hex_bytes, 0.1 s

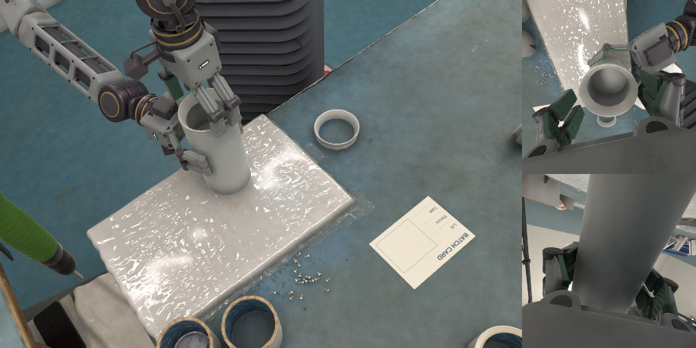R -149 630 473, 85 -1 -53, 53 -1 85, 89. L -156 536 478, 0 100 1, -68 -1 74, 99. Camera 742, -10 84 54, 99 12 0

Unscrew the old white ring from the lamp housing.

8008008008008008004B97FC8048038007FF80A4B1
